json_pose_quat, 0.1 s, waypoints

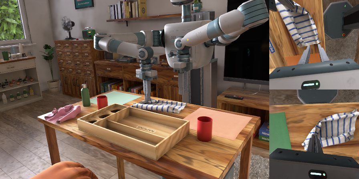R 477 -63 44, 0 0 -100, 17 99 0, 2. L 403 127 92, 0 0 -100, -100 -1 0, 35. Base. Camera 1450 696 460, -72 -63 -28, -65 76 -6
{"right": {"position": [0.477, -0.063, 0.044], "rotation": [0.001, 0.084, 0.996, 0.000], "gripper": 0.002}, "left": {"position": [0.403, 0.127, 0.092], "rotation": [0.000, -0.712, 0.702, -0.001], "gripper": 0.035}, "base": [0.000, 0.000, 0.000]}

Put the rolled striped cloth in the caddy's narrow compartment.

{"right": {"position": [0.474, -0.067, 0.056], "rotation": [0.001, 0.120, 0.993, 0.001], "gripper": 0.003}, "left": {"position": [0.404, 0.127, 0.093], "rotation": [-0.001, -0.709, 0.705, 0.000]}}
